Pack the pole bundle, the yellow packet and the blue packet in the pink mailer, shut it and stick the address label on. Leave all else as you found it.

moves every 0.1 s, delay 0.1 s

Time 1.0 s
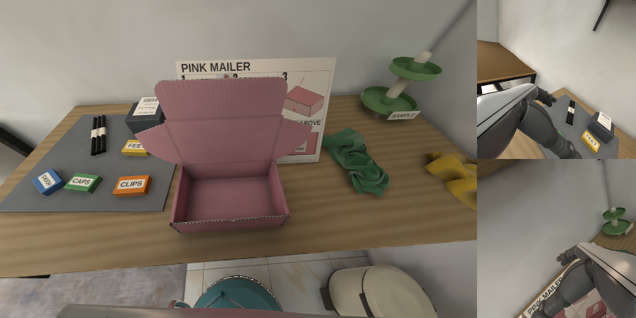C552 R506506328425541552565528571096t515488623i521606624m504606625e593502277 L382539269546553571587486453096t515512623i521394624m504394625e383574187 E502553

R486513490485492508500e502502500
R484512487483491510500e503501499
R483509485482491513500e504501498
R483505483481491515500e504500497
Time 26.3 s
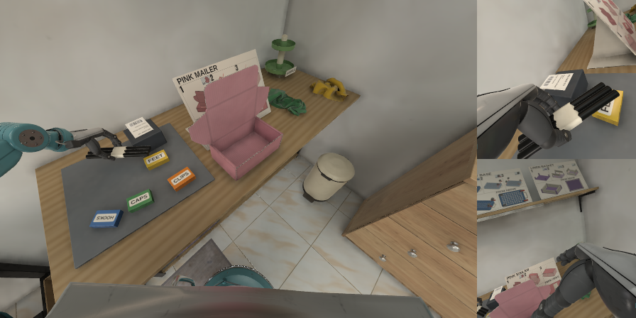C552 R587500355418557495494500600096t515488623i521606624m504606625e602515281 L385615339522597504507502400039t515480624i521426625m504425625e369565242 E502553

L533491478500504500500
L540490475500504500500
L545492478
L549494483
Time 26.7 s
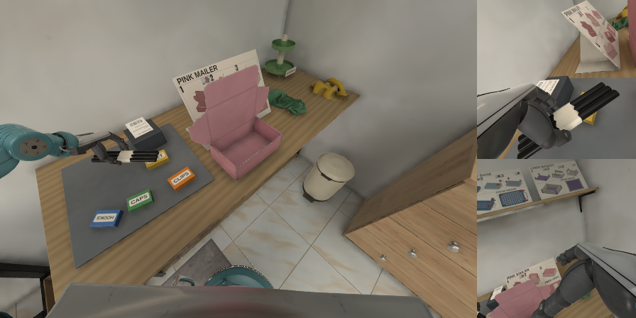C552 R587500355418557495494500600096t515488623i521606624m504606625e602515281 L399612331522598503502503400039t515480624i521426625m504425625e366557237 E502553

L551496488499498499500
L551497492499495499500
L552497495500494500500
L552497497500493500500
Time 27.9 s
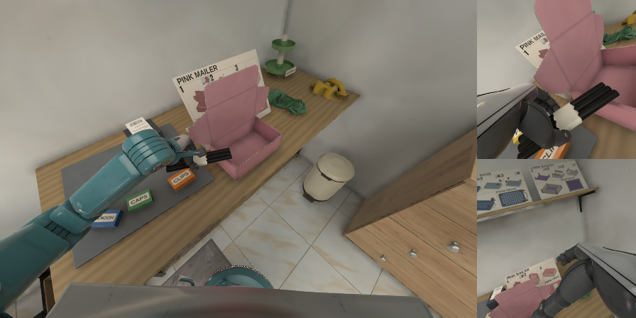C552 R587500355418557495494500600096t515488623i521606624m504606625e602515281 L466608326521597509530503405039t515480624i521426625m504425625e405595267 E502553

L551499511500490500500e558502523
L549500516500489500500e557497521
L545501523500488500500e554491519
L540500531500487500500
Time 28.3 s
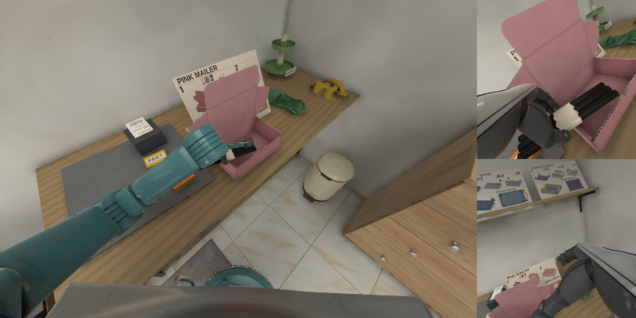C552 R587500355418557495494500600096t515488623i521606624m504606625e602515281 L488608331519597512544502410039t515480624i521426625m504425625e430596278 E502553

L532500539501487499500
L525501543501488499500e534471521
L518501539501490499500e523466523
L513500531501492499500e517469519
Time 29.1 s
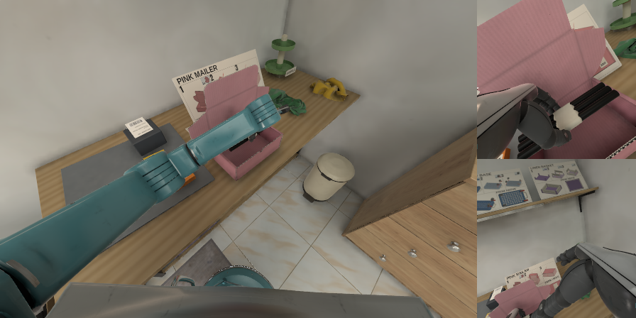C552 R587500355418557495494500600096t515488623i521606624m504606625e602515281 L506608355515598516567502426039t515480624i521426625m504425625e455579291 E502553

L499500500501500500500
hold
L500507500e499499501
L501518499500499500500e496499501
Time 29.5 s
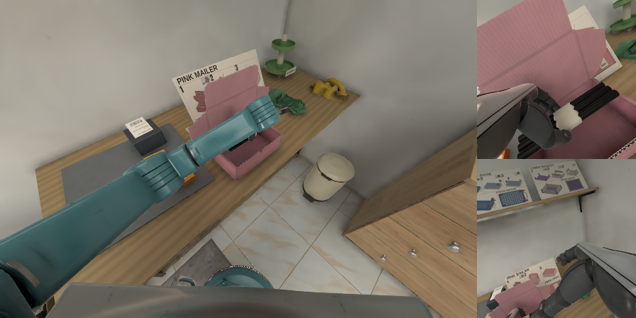C552 R587500355418557495494500600096t515488623i521606624m504606625e602515281 L505608356515597517567503426039t515480624i521426625m504425625e454579291 E502553

L500530499e494499502
L499539499e494499502
L499538499e496498502
L500531499e499498502
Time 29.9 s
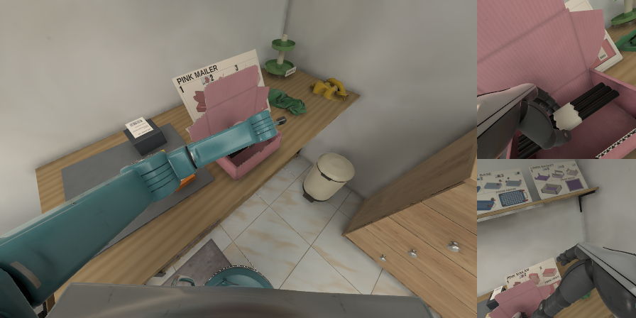C552 R587501355418557495494500600096t515488623i521606624m504606625e602515281 L506620355514597518568503426039t515480624i521426625m504425625e452579291 E502553

L500525500e501499501
L500521500e502498501
L500514500t502481496i500513498m500508499e502498501
L500506500t500499500i500501500m500501500
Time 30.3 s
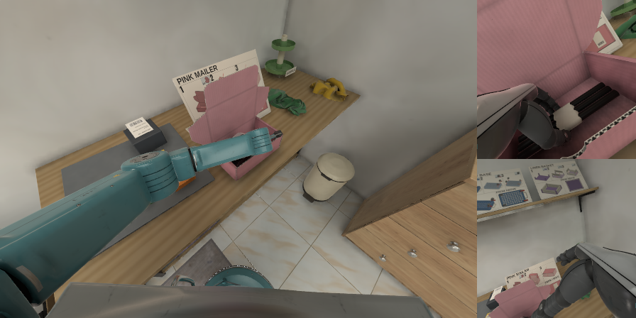C552 R587501355418557495494500600096t515488623i521606624m504606625e602515281 L506632355515597518568503426039t515480624i521426625m504425625e452578292 E502553

Lt500501500i500499500m500499500
Lt500501500i500498500m500498500
Lt500501500i500498500m500497500
Lt500501500i500497500m500496501
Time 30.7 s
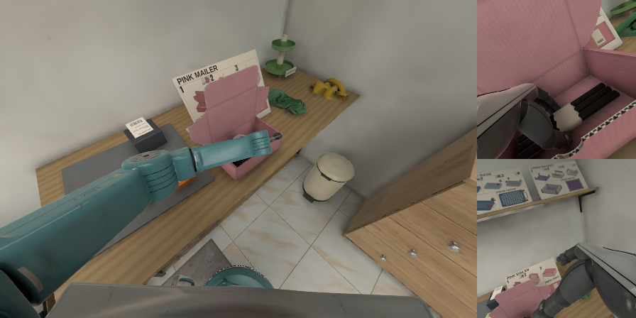C552 R587501355418557495494500600096t515488623i521606624m504606625e602515281 L506634355515597518568503426044t515484625i521424625m504425625e453578292 E502553

Lt500508500i500492500m500490501
Lt500515499i500487500m500482500
Lt500511500i500491500m500481500
Lt500504500i500496500m500484499
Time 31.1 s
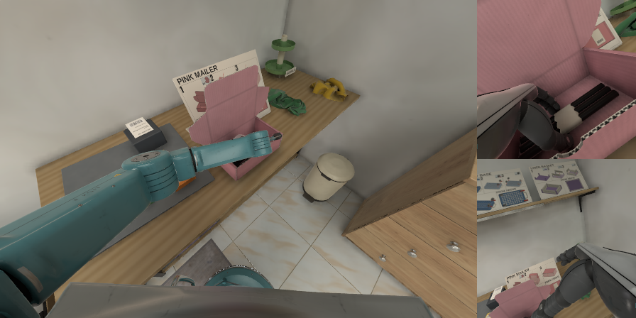C552 R587501355418557495494500600096t515488623i521606624m504606625e602515281 L506634355515597518568503426060t515491625i521415626m504416625e453578292 E502553

hold
Lm500499500
Lm500505501
Lm500506501
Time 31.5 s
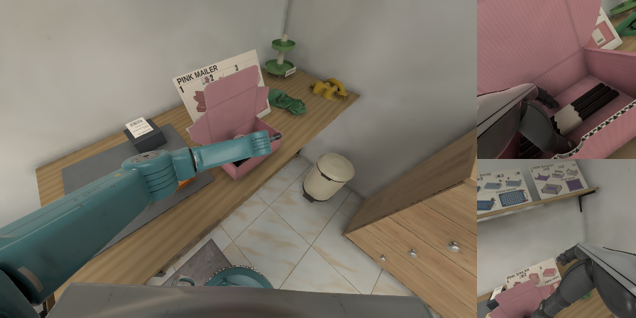C552 R587501355418557495494500600096t515488623i521606624m504606625e602515281 L506634355515597517568503426074t515496624i521411626m504402624e452578292 E502553

Lm500506501
Lm500505500
Lm500505500
Lm500501500
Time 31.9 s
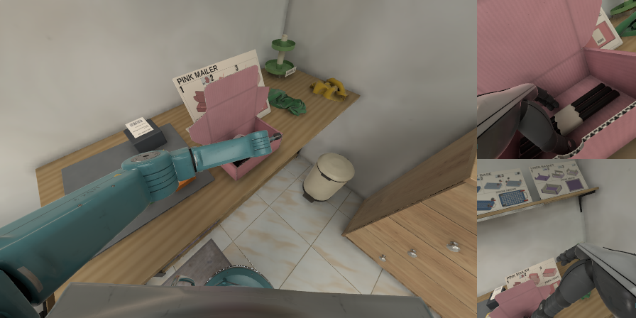C552 R587500355418557495494500600096t515488623i521606624m504606625e602515281 L505634355515597518568503426070t515495624i521411626m504408625e452578292 E502553

Lt500489500i500506500m500503500
Lt501480499i500513500m500506500
Lt501478498i500514499m500508500
Lt500491499i500505500m500507500
Lt499517500i500490499m499500500
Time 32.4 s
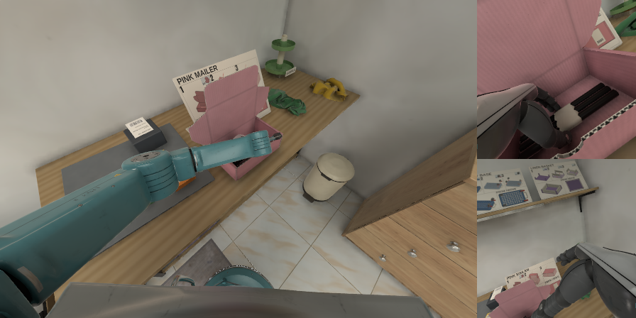C552 R587501355418557495494500600096t515488623i521606624m504606625e602515281 L506634355515597518568503426047t516479624i521422626m505412625e452578292 E502553

Lt499521500i500488499m499498500
Lt500517500i500490500
Lt500506500i500497501m500497501
L499493500t500499500i500501500e498494504
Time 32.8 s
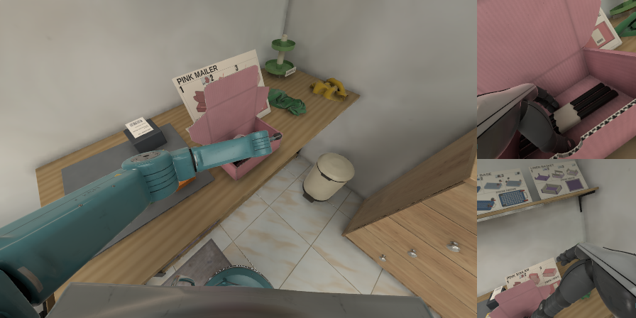C552 R587501355418557495494500600096t515488623i521606624m504606625e602515281 L506634355515597518567503426070t515497624i521410625m504413625e452578292 E502553

L499479500t500497500i500502500e494485510
L500463501e492480512
L500452500m500501499e492478512
L498452494500504502500t500505500i500494500m500495499
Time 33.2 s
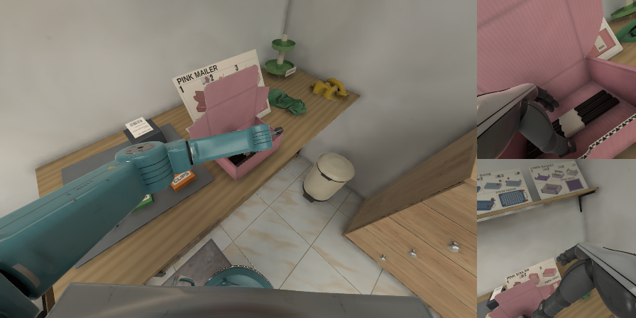C552 R587500355418557495494500600096t515488623i521606624m504606625e602515281 L505625355515597518568503426069t515496624i521411625m504411626e450572295 E502553

L495463483500511504500t500511500i500489500m500489500
L492476475500516506500t500515499i500488500m500485500
L491486472500517507500i500493500
L491492472500518507500i500495499
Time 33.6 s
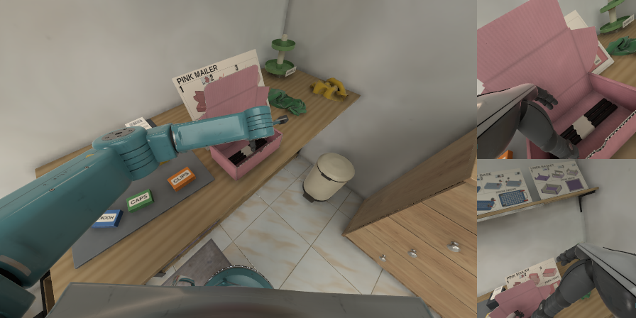C552 R587500355418557495494500600096t515488623i521606624m504606625e602515281 L504609349512598517557507418090t515506624i521400626m504401626e442566298 E502553

L491494472501518507500e476494501
L489495472501518507500e476492501
L488496473500518508500
L485499476500518508500
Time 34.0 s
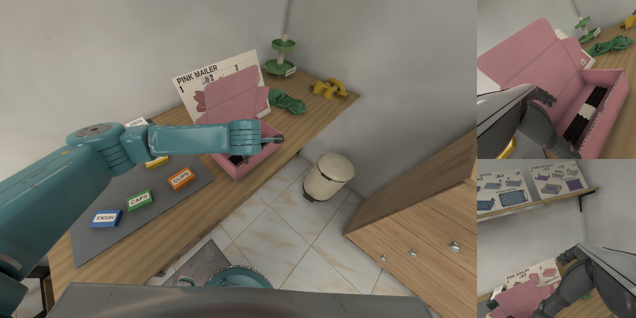C552 R587500355418557495494500600096t515488623i521606624m504606625e602515281 L499605336506599516532513406096t515511623i521396625m504396625e431564299 E502553

L481501478500518508500
L477503480500517508500
L473506482500517509500
L468510485500517509500e462491489
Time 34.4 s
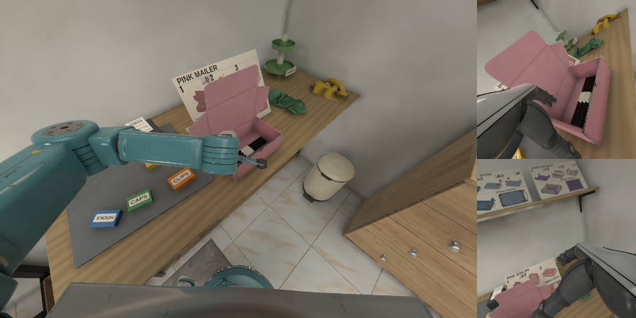C552 R587500355418557495494500600096t515488623i521606624m504606625e602514281 L491605327499599516504516401096t515511623i521395625m504395625e419562297 E502553

L463514488500517509500e458490484
L458517491500516510500e455492479
L454520494501516510500e454492473
L452521497501516510500e454491468
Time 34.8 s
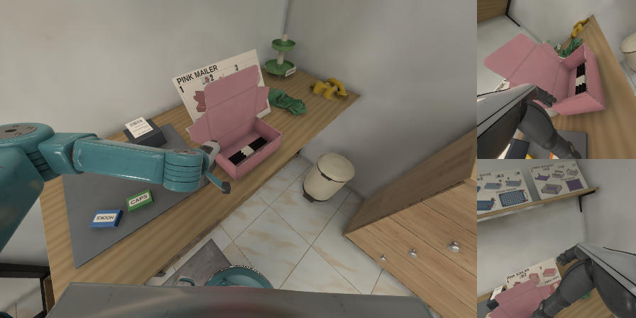C552 R587500355418557495494500600096t515488623i521606624m504606625e602515281 L475611321489598518477515404096t515511623i521395625m504395625e401559290 E502553

L450520500501516510500e456489464
L449517504501516510500e459487462
L449513508501516510500e464485462
L450508515500516509500e469483463
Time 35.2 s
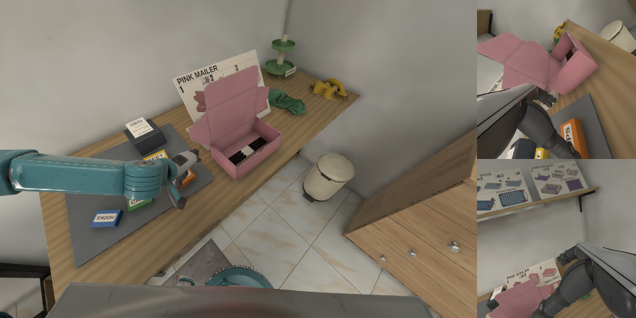C552 R587500355418557495494500600096t515488623i521606624m504606625e602515281 L453620321479595524452512413096t515511623i521395625m504395625e382554275 E502553

L451503521500517508500e477481468
L453497526500517507500
L456491531500516506500
L461489531500514505500
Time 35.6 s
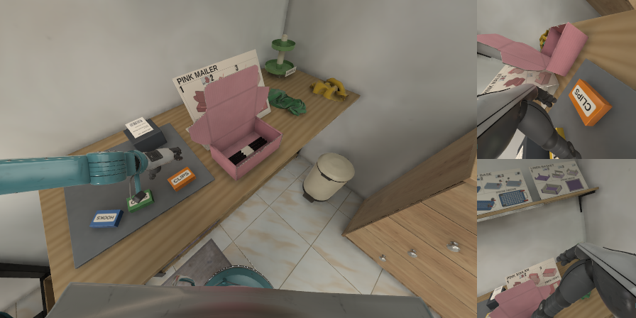C552 R587500355418557495494500600096t515488623i521606624m504606625e602515281 L432621329474592530431505428096t515511623i521395625m504395625e372546261 E502553

L468489527500512504500
L478492519501509503500
L491496509
L498500502
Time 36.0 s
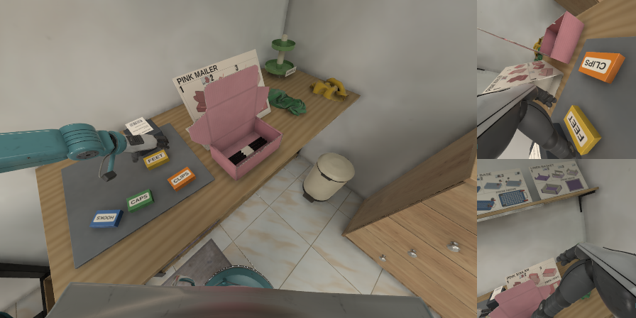C552 R587500355418557495494500600096t515488623i521606624m504606625e602515281 L418617341475590536419501441096t515511623i521395625m504395625e371540259 E502553

hold
hold
L499511502
L498523503
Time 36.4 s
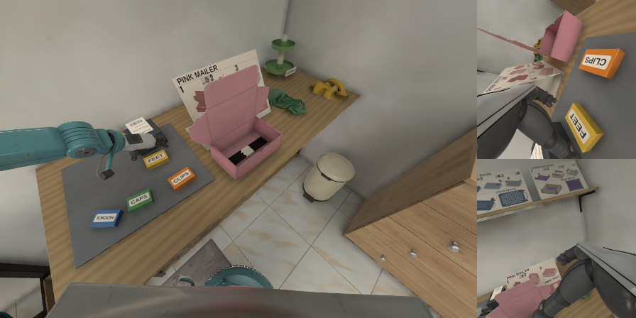C552 R587500355418557495494500600096t515488623i521606624m504606625e602515281 L417617342475590536419500442096t515511623i521395625m504395625e371540260 E502553

L498527504
L497525504
L498521503
L498517502
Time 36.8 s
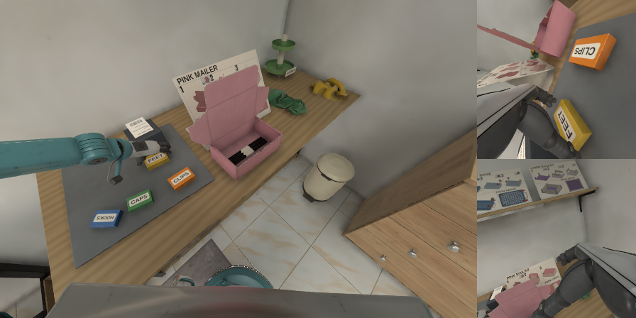C552 R587500355418557495494500600096t515488623i521606624m504606625e602515281 L416628343475590536419500442096t515511623i521395625m504395625e373544263 E502553

L499510502
hold
hold
Lt500493501i500503501m500503500
Lt500491501i500505501m500505500
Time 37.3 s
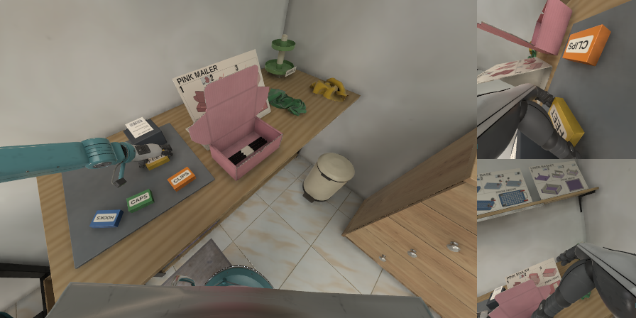C552 R587500355418557495494500600096t515488623i521606624m504606625e602515281 L415632344475590536419500442096t515511623i521395625m504396625e374547265 E502553

Lm500505500
Lt500495500i500505500m500505500
Lt500495500i500504500m500505500
Lt500497500i500504500m500505500
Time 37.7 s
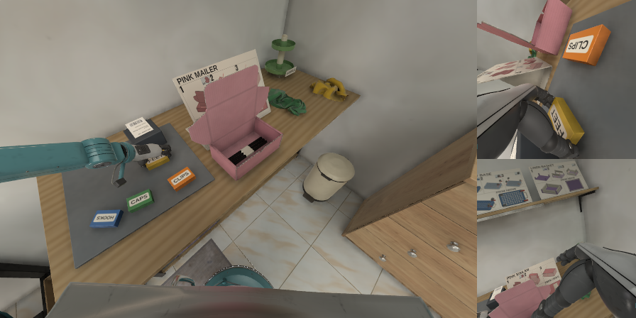C552 R587500355418557495494500600096t515488623i521606624m504606625e602515281 L415632344475590536419500442084t515502624i521402626m504402625e374547265 E502553

Lt500500501i500499500m500505500
Lt500485501i500508501
Lt501468499i500518501m500508500
Lt502456494i499526500m500513499
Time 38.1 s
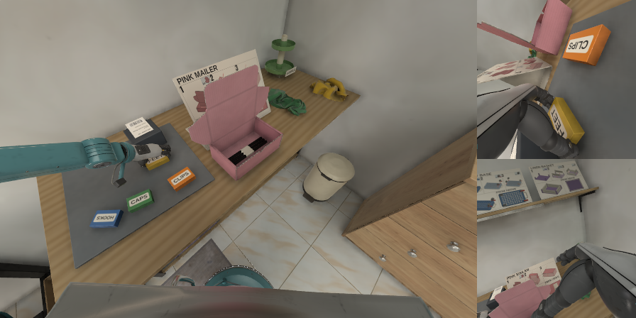C552 R587500355418557495494500600096t515488623i521606624m504606625e602515281 L415632344475590536419500442080t515500625i521405626m504404625e374547265 E502553

Lt502459494
Lm500515499
Li499526500
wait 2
L500494500
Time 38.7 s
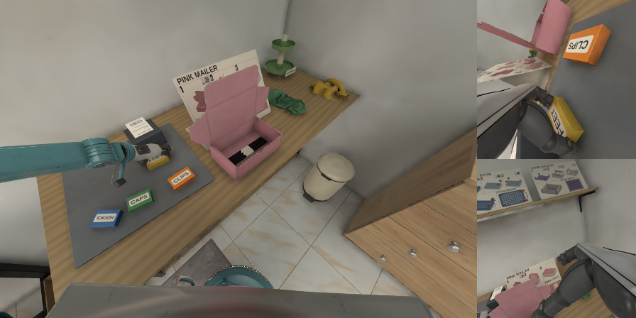C552 R587500355418557495494500600096t515488623i521606624m504606625e602515281 L415632344475590536419500442077t515497625i521405626m504405625e374547265 E502553

L500486500
L500479500
L501474500
L500475500e496491493
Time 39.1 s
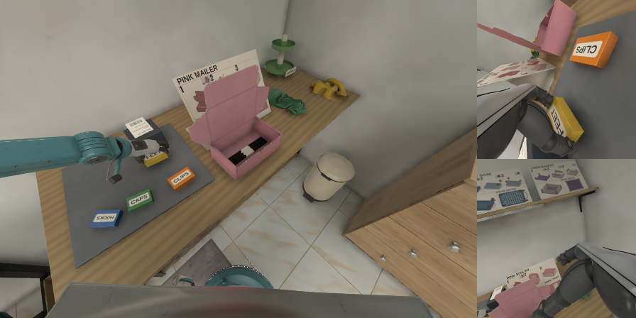C552 R587500355418557495494500600096t515488623i521606624m504606625e602515281 L415625344475590536419500442077t515497625i521405626m504405625e373544263 E502553

L500480500e496495493
L500489500
L500496500
hold
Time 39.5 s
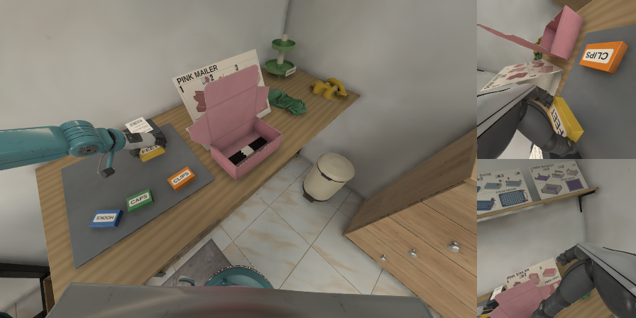C552 R587500355418557495494500600096t515488623i521606624m504606625e602515281 L415618344475590536419500442077t515497625i521405626m504405625e372541261 E502553

hold
L512498492499501500500
L526497483499503500500
L537496475500504500500
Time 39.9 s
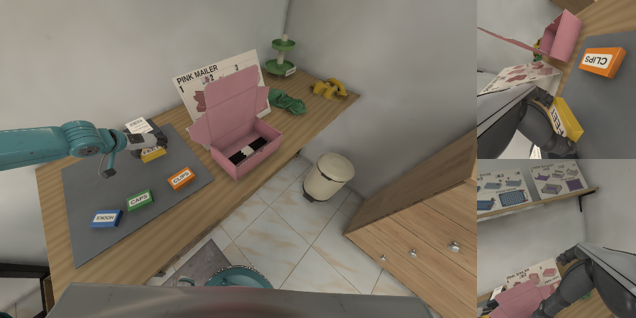C552 R587500355418557495494500600096t515488623i521606624m504606625e602515281 L419617341475590535418500443077t515497625i521405626m504405625e372541260 E502553

L543495472501505500500
L547493473500506500500
L550492477500505500500
L552490485500504500500e517501528
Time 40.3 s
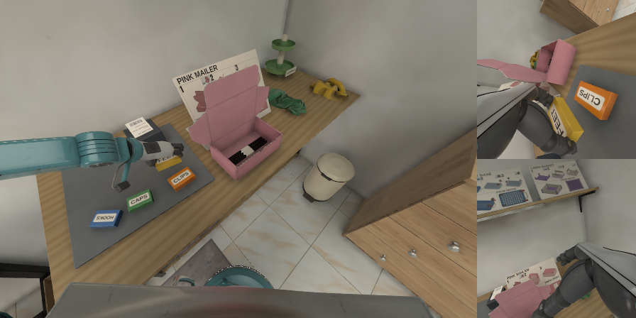C552 R587500355418557495494500600096t515488623i521606624m504606625e602515281 L438615330477590538414500449077t515497625i521405626m504405625e372543262 E502553

L553489492500503500500e523499535
L553487500500502500500e529497539
L553487506
L552487513500501499500
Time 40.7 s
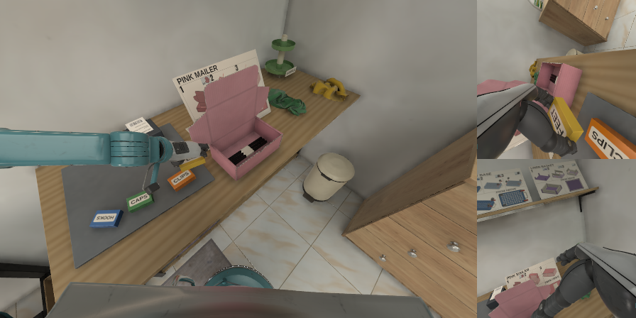C552 R587500355418557495494500600096t515488623i521606624m504606625e602515281 L461610328479590539412500452077t515497625i521405626m504405625e382544276 E502553

L551490519
L550493523e548495533
L549496527e547496528
L546498531
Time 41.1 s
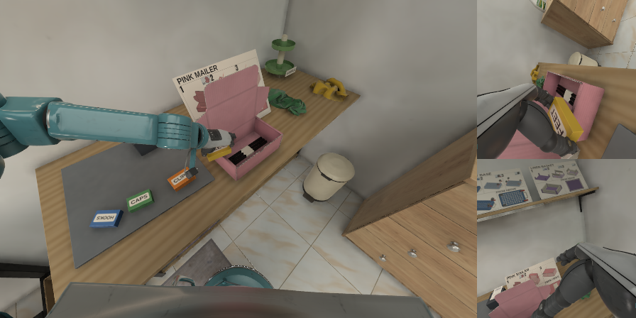C552 R587500355418557495494500600096t515488623i521606624m504606625e602515281 L483606337479590538412500453077t515497625i521405626m504405625e400542292 E502553

L544501533500500500500
L543503535
L541505536
L540507536
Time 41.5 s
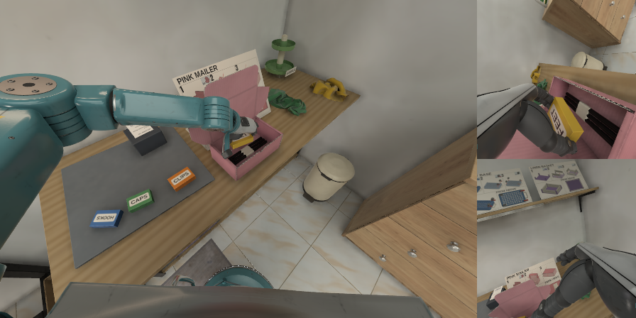C552 R587500355418557495494500600096t515488623i521606624m504606625e602515281 L502607352479590538412499452077t515497625i520405626m504405625e421543301 E502553

L537511534t501461494i500526500
L525524524e538516500
L511536512e523521497
L502537505e511522496
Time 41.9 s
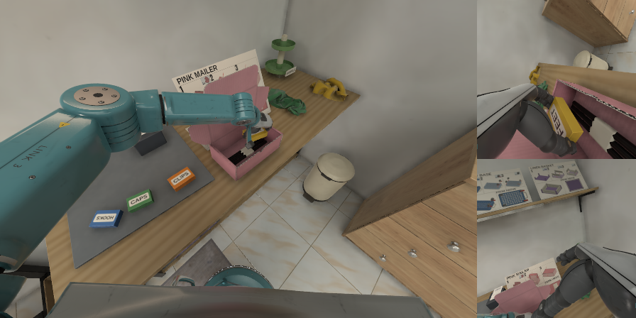C552 R587500355418557495494500600096t515488623i521606624m504606625e602515281 L515614363479590538412499452077t514497624i521405626m504405625e441548302 E502553

L499531502
L498525500
L498519500t501470498i500519501m500511500
L499511500t500490500i500506501m500504500
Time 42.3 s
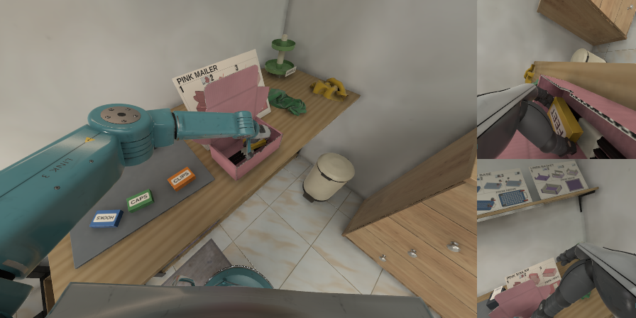C552 R587500355418557495494500600096t515488623i521606624m504606625e602515281 L516627364479590538412500453077t514497624i521405626m504405625e445557301 E502553

Lt500501500i500499500m500499500
Lt500501500i500499500m500499500
L500500500t500501500i500498500m500498500
Li500498500m500498500
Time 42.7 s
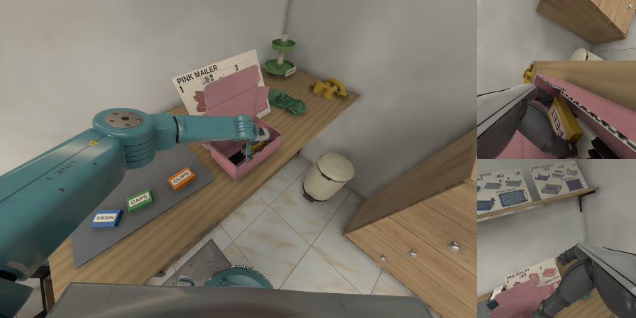C552 R587500355418557495494500600096t515488623i521606624m504606625e602515281 L515629364479590538412500453083t514501624i521403626m504403625e446559300 E502553

Lt500505500i500495500m500495500
Lt501511499i500493499m500492500
Lt501508499m500495500
Lt501503500m500499500
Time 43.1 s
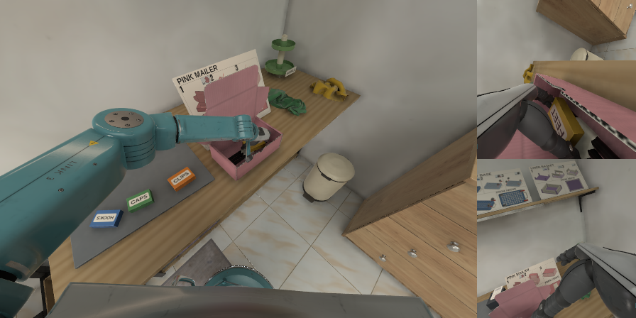C552 R587500355418557495494500600096t515488623i521606624m504606625e602515281 L515629364479590538412500453096t514509624i521396625m504396625e446559300 E502553

Li500501500
hold
hold
L500487500
L500472500t500496500i500505500m500503500
